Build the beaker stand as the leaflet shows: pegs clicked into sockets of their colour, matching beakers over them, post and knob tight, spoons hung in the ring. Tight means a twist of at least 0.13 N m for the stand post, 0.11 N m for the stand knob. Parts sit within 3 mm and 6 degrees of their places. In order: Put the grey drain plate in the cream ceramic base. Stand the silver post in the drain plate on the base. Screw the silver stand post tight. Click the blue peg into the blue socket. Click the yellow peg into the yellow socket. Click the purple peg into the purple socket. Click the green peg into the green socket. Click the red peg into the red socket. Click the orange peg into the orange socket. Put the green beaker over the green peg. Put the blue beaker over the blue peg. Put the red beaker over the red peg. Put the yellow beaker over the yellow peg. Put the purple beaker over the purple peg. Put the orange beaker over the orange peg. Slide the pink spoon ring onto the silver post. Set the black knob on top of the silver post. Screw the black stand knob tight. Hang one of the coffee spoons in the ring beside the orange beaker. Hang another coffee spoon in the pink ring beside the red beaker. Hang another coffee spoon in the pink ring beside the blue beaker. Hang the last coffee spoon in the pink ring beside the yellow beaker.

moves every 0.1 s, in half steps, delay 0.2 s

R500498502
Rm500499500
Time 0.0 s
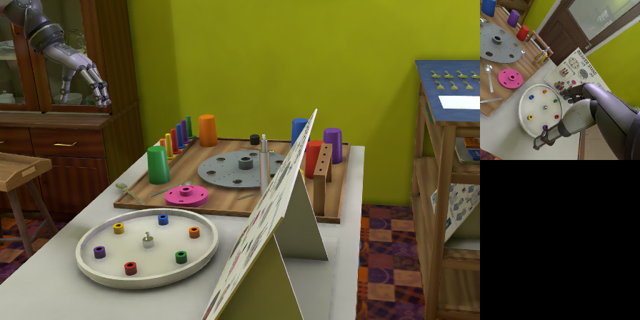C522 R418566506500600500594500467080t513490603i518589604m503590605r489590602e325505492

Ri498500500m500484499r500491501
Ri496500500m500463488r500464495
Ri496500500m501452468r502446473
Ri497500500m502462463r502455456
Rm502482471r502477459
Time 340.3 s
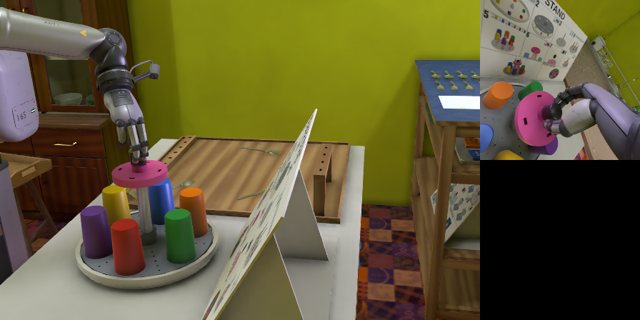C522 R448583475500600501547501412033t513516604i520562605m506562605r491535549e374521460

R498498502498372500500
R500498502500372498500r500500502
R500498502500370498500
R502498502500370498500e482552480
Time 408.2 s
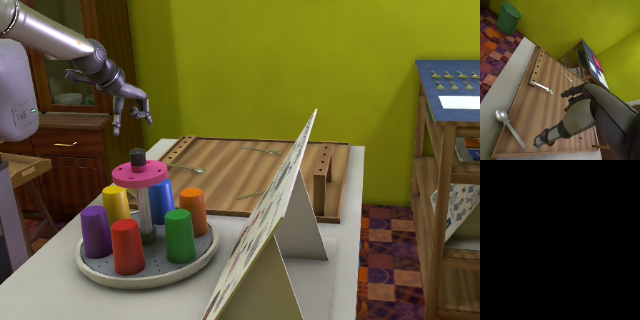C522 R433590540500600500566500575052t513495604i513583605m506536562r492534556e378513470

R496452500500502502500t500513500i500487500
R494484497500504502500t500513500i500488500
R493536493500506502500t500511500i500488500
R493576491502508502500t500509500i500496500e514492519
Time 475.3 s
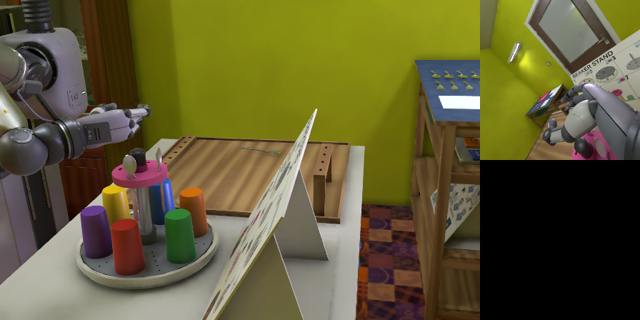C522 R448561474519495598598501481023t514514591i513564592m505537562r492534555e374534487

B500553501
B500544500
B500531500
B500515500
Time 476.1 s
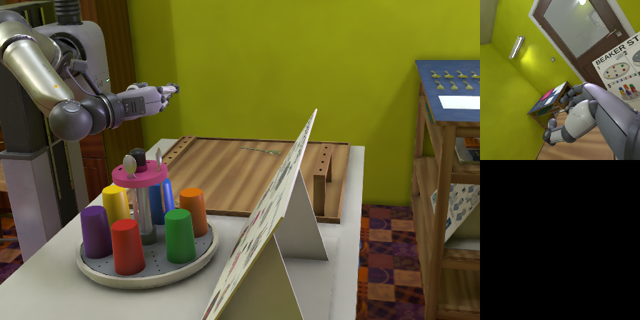C522 R455560504519495598598500481023t514514591i513564592m505537562r492534555e381534518

hold
hold
hold
hold
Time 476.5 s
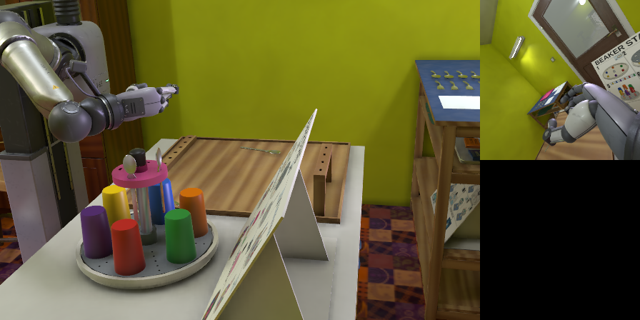C522 R455560504519495598598500481023t514514591i513564592m505537562r492534555e381534518

hold
hold
R502498504
R513494509496502496500
R532490517491506491500
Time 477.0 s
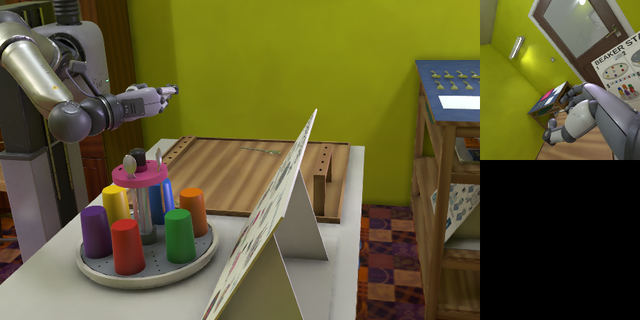C522 R455560504519495598598500481023t514514591i513564592m505537562r492534555e381534518

R555486528484512486500
R579482542480518482500
R599478556474522479500e520476514
R614476572467524477500e524472518
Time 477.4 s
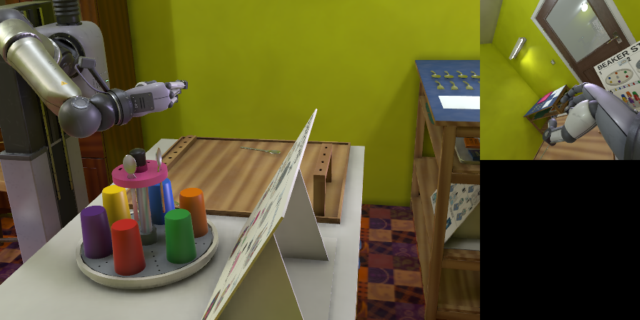C522 R461559507523499597597494477023t514514591i513564592m505537562r492534555e383533519

R624476591462526480500e529466523
R631482611456526485500e533464529
R627492633449524489500e536460532
R617506652443522496500e538460536
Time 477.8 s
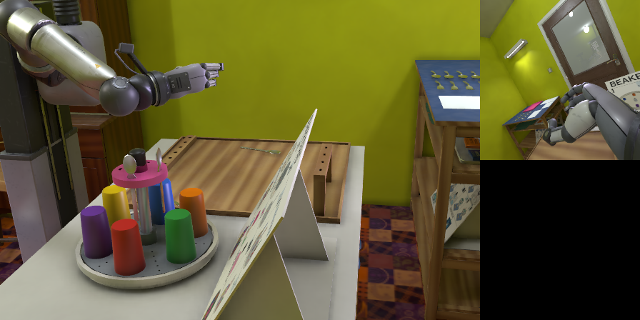C522 R481556518536514592592477467023t514514591i513564592m505537562r492534555e387528521

R597524669436516505500e539458540
R572542681431510513500e539460544
R540560689424500520500e539460546
R508574688420492525500
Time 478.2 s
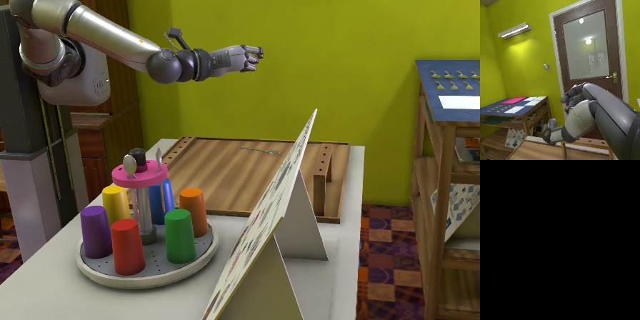C522 R501558542546541578587465467023t514514591i513564592m505537562r492534555e393522527

R475584680419482529500
R447590663419476533500e534468551
R425588641419470535500e532468553
R412582618425466532500e528472551
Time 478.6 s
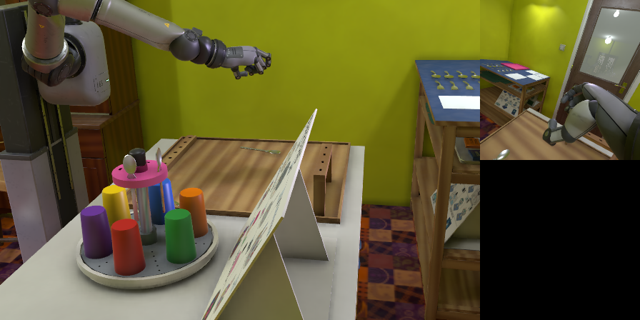C522 R503572572534577553594467487023t514514591i513564592m505537562r492534555e400516534

R408572594433466529500e523478544
R411560570440466527500e520484534
R425546548452472523500e515490525
R443532530466478518500e512494517
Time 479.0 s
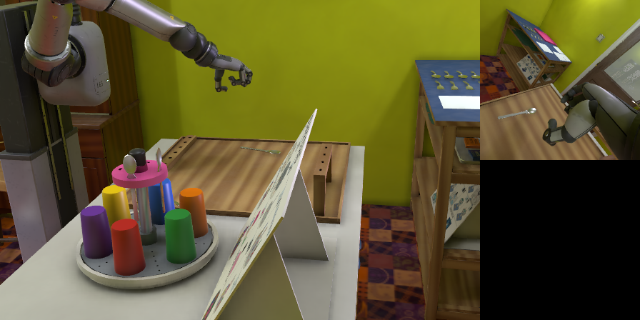C522 R488586590511597519598486515023t514514591i513564592m505537562r492534555e405511542

R464520518479486510500e507496509
hold
R492502505
hold
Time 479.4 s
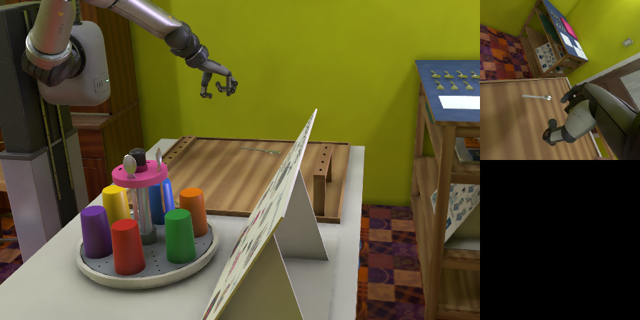C522 R479591595501600501596499529023t514514591i513564592m505537562r492534555e407510546

hold
hold
R508508503500496500500t500501499i500499499
R521520504500490500500t500503499i501497499m500500498r500500499
R539540506500478500500t500501499i500498499m500500499r500500499
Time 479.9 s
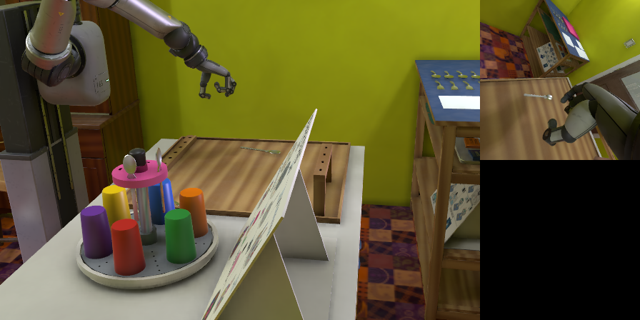C522 R478591595500600500596500529023t514514591i513564592m505537562r492534555e407510546

R555556506500468498500t500501500i500500501m500500501r500500501
R569570509500460498500i500501501m500500501r500500501
R577576508502456498500
R579580510502454498500
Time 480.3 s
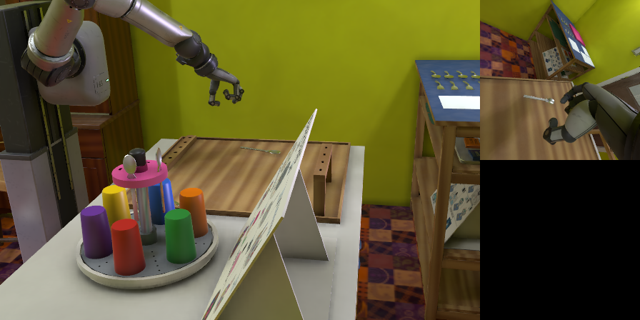C522 R485598596500600500591500542021t514516590i514563591m505537562r492534555e413515545

R581582507502452498500t500499500
R581582507502452496500
R579582508502452496500
R575580508502454496500
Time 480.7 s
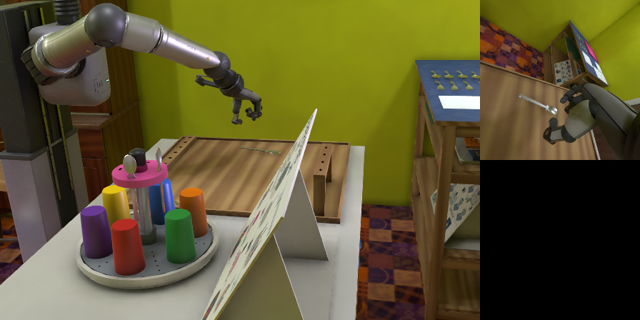C522 R499612597500600501577499564021t514516590i514563592m505537562r492534556e425535541

R569574507502456498500
R553560506502466498500
R539542504500476498500
R521524504500486496500
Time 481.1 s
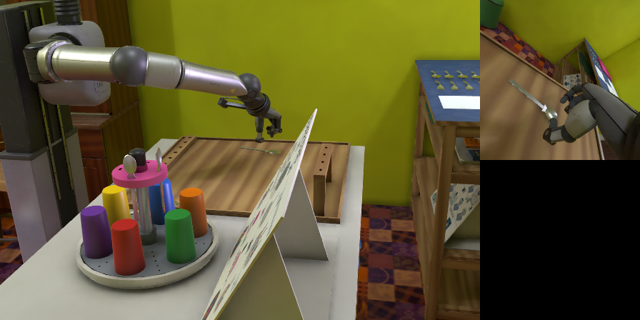C522 R512625598501600502558498582022t514515590i514563592m505537562r492534556e434558546

hold
R502502502
hold
hold
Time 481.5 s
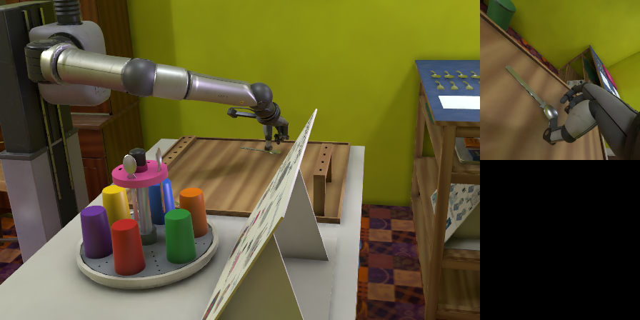C522 R515629598502600503550497586022t514515590i514563592m505537562r492534556e438566553

hold
hold
hold
R498496498
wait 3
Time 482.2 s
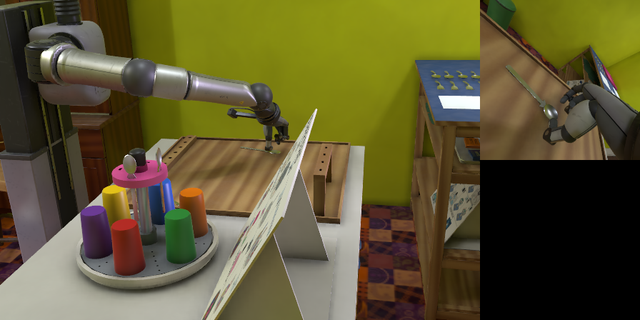C522 R515629598502600502550497586022t514515590i514563592m505537562r492534556e438566553

hold
R498502502
R498506500
R498510500
R498510500
R498512502
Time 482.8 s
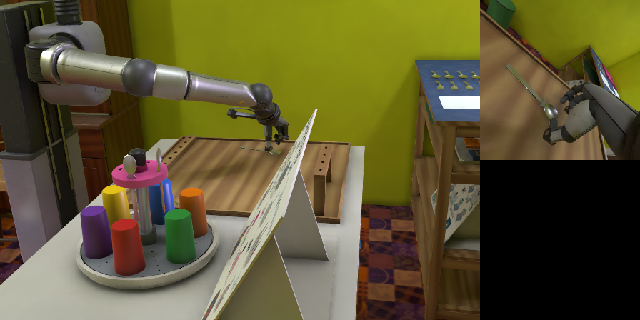C522 R515630598502600502550497586022t514515590i514563592m505537562r492534556e437566553

R498512502
R498512502
R498512502
R498512502
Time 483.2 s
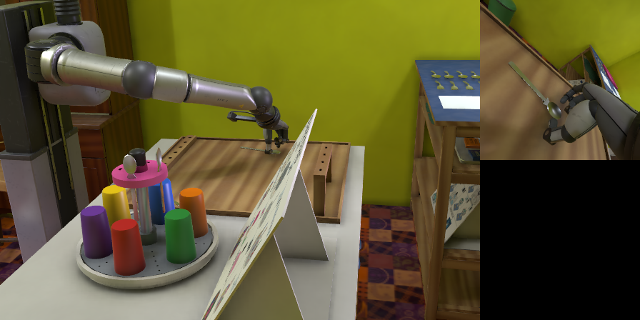C522 R515632598502600502550497586022t514515590i514563592m505537562r492534556e438567553

R498512502
R500510502
R498498502
Rt500500501
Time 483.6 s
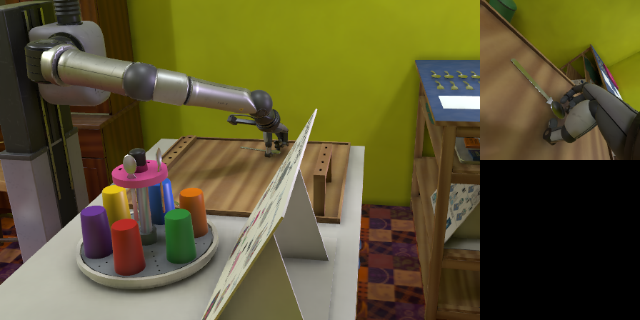C522 R515634598502600503550497586022t514515590i514563592m505537562r492534556e438569554

Ri499500500
R500498500
hold
hold
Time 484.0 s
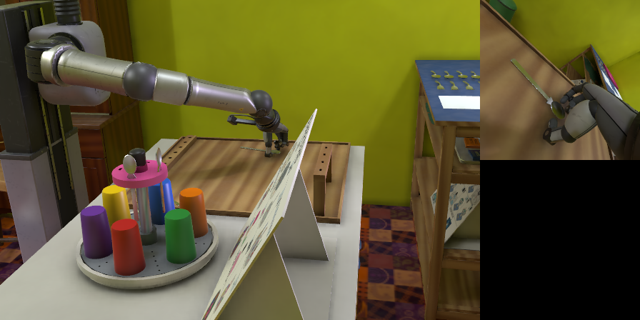C522 R515634598502600502550497586022t513515590i513563592m505537562r492534556e438569554

Rt500504500i500497500
Rt501505500i501495500
hold
Ri501495500
Rt500502500i500495500
Rt500502500i500495500
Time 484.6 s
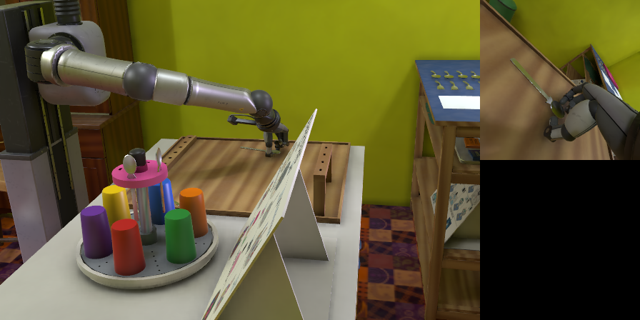C522 R515634598502600502550497586016t514519591i514559592m505537562r492534556e438569554

Rt500502500i500495500
Rt499499499i500499499
Rt500501499i501498499m500500498r500500498
R498500500m500500497
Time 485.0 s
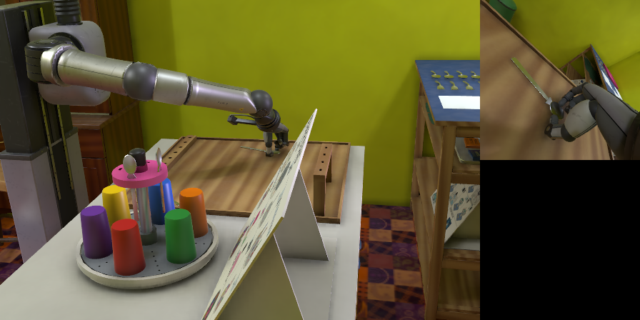C522 R515634598502600502550497586012t514521591i514555592m505537562r492534556e438569554

Rt500503499i500497499r500500497
R498500502t500502500m500500497
Ri500497499r500500498
Rr500501498
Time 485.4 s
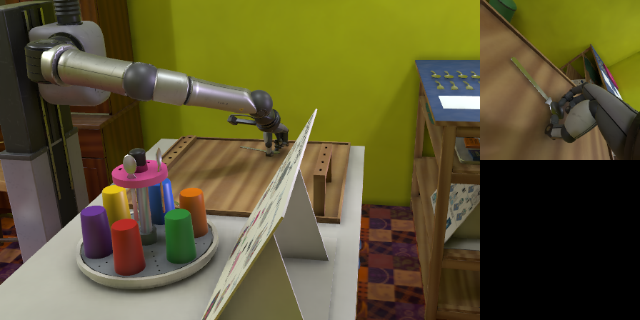C522 R515634598502600502550497586011t514521590i515555592m505537560r492534554e438569554

hold
hold
R500488502
R500472500
R499450488498504496500t500502500i500497500
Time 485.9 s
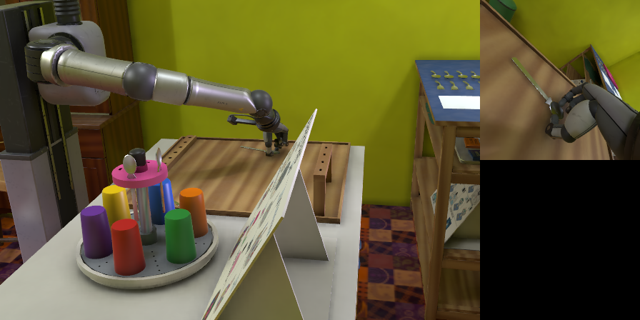C522 R515634598502600502550497586011t514522590i515554591m505537558r492535551e438569554

R497434470493508493500t500502499
R496432442488514483500
R495438420484520478500
R496446404481524474500
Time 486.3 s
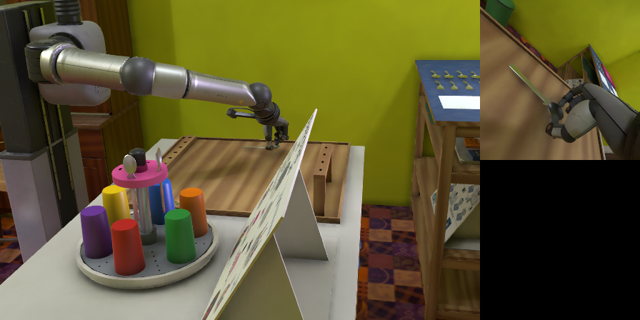C522 R516627596504600501552497585009t514523591i515553592m505537558r492535551e437564551

R495450396479524472500e451434441
R497454394477526472500e448432451
R497456394475526473500e454432465
R497458398475526475500e459430478
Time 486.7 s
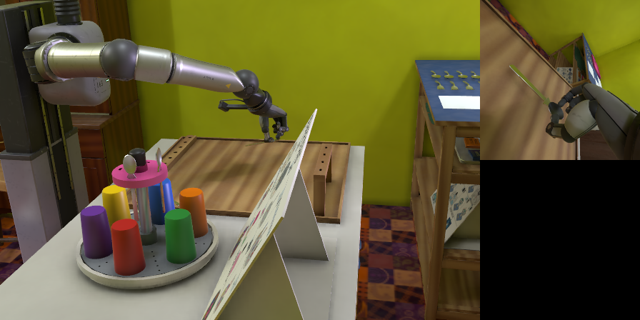C522 R515618580517598489562498578009t514523590i515553592m505537558r492535551e430552540

R496460406475524476500e467434489
R496468426480518482500e475446497
R498476448485512488500
R499486472491508493500
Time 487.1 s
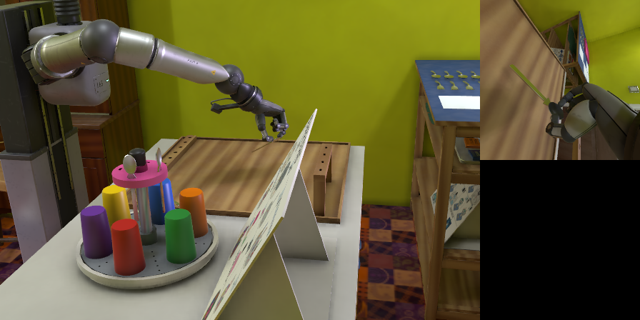C522 R515611562529592472573498569009t514523590i515553592m505537558r492535551e422541535

R501492488
hold
hold
hold
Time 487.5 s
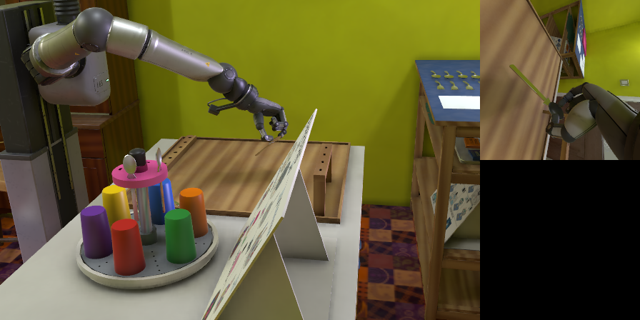C522 R515608555532588464576498564009t514523590i515553592m505537558r492535551e421536536

B497502497
B490510489
B480520479
B471529469
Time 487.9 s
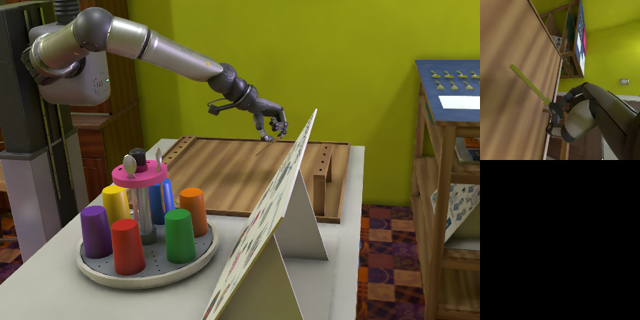C522 R514608554532588464577498564009t514523590i515553592m505537558r492535551e420536536

B464536461
B460541456
B459543455
B461540457
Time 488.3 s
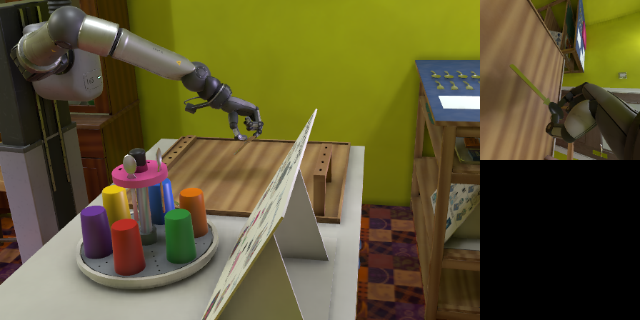C522 R496608556528588461583498556009t514523590i515553592m505537558r492535551e404535546

B466535462
B473528469
B482518479
B492507491
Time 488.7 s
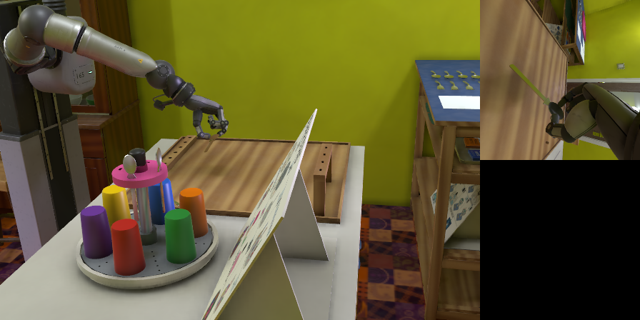C522 R475607561523588458589498545009t514523590i515553592m505537558r492535551e381536563

hold
hold
R499494488498502498500 B500500500
R492480481492506497500
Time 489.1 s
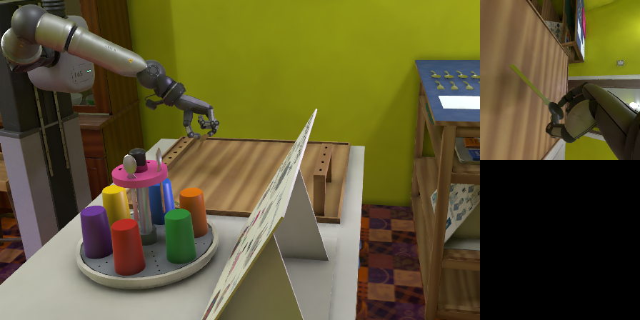C522 R471608562522588457590498543009t514523590i515553592m505537558r492535551e375536568

R485462457485512494500
R479450436479516492500
R477440414473520491500e462484488
R474432406469522489500
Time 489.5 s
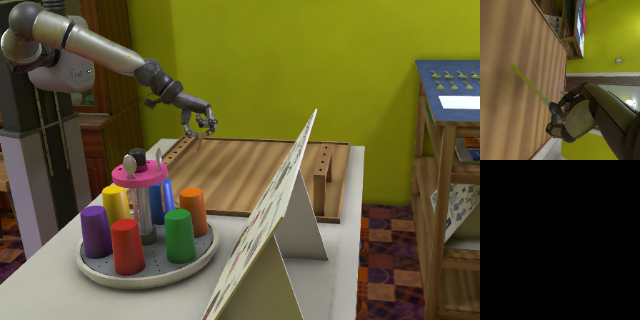C522 R470604557522585452592498539009t514523590i515553592m505537558r492535551e374534568

R473430400467524489500
R473428400467524489500
R473428398467524491500
R473430398467524493500
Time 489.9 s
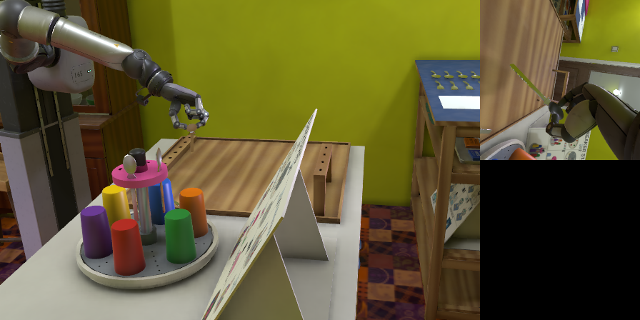C522 R465594540519574435596499527009t514523590i515553592m505537558r492535551e367531566

R473428398465524496500
R475430400465524496500
R475428400465524496500
R475430398466524498500
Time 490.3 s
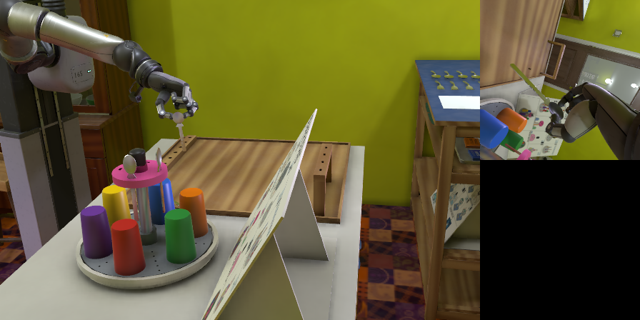C522 R460582522512559420599499514009t514523590i515553592m505537558r492535551e363530565

R475430398466524500500
R475430398464524500500
R475432398464524502500
R475434402466522502500
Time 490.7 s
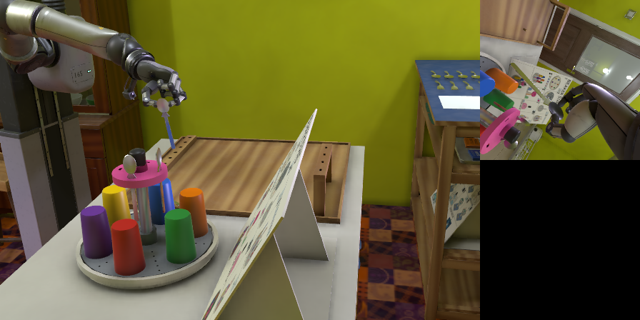C522 R456570504500543410600500500009t514523590i515553592m505537558r492535551e364529566

R479454414468522503500e532526503
R485476431470520503500
R489500455474516503500
R493514477480512502500
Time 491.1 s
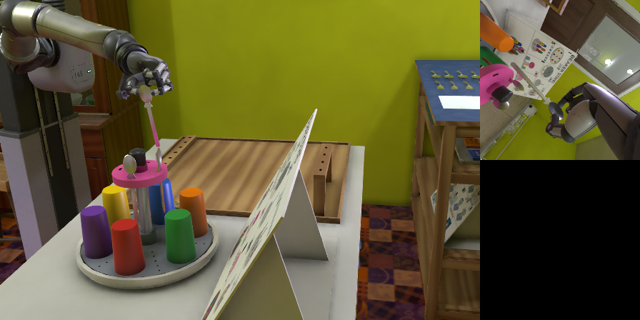C522 R451560488487525404599500487009t514523590i515553592m505537558r492535551e368531567

R497514492
hold
hold
hold
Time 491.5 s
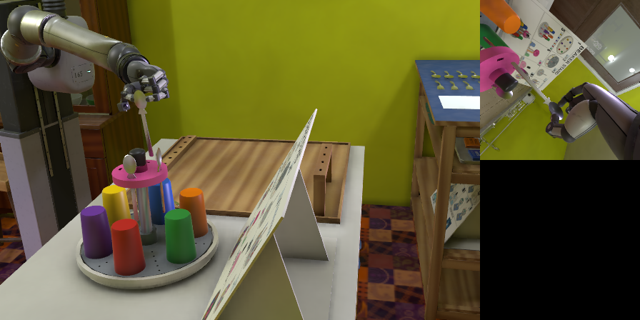C522 R450561483481514403598500481009t514523590i515553592m505537558r492535551e373536567

hold
hold
R498498504
R499496506
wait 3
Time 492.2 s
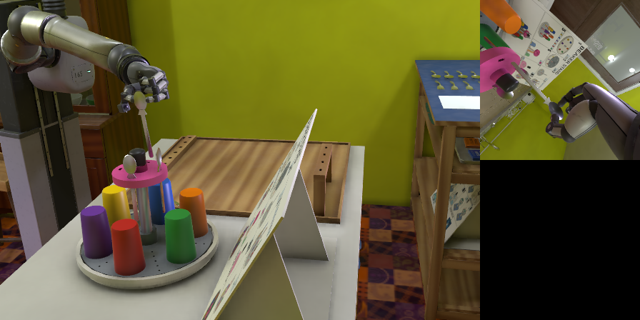C522 R450562483481514403598500480009t514523590i515553592m505537558r492535551e373536567

R500502504499500506500
R500506504497500510500
R501512506498500514500
R501512506498500514500
R500508504497500510500
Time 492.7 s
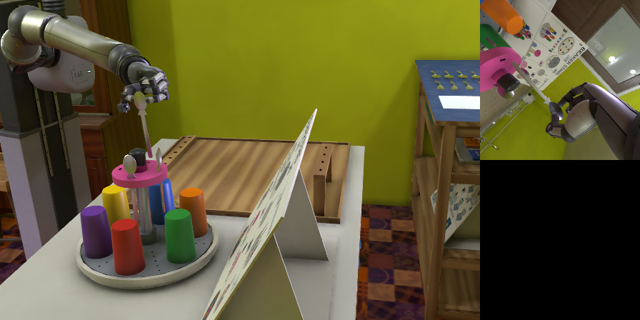C522 R450562483480513403598502480009t514523590i515553592m505537558r492535551e373536567

hold
hold
hold
hold
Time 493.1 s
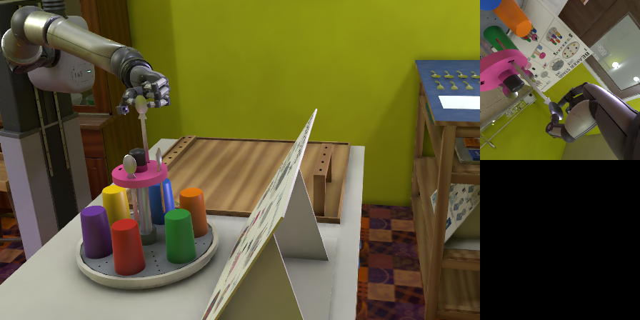C522 R450564483480510403598508480009t514523590i515553592m505537558r492535551e375536568

R499496506
R497494506
hold
hold
hold
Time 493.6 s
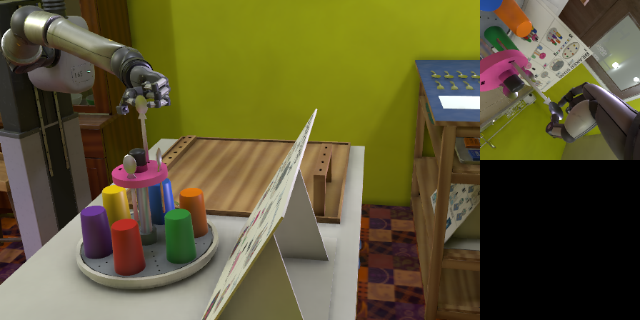C522 R450564484480510403598509480009t514523590i515553592m505537558r492535551e374536567

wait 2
R498498504
R498500504
hold
R500502502
R500504502
hold
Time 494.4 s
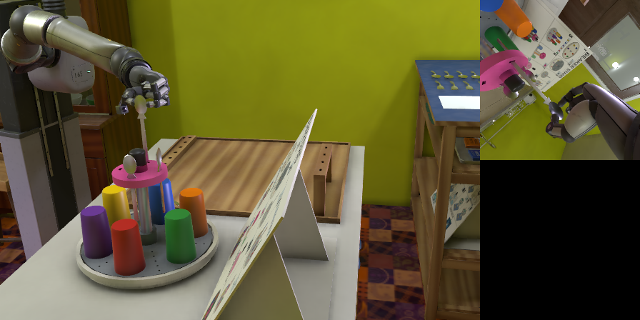C522 R450564484480510403598508480009t514523590i515553592m505537558r492535551e374536567

R498502504
hold
R498500502
hold
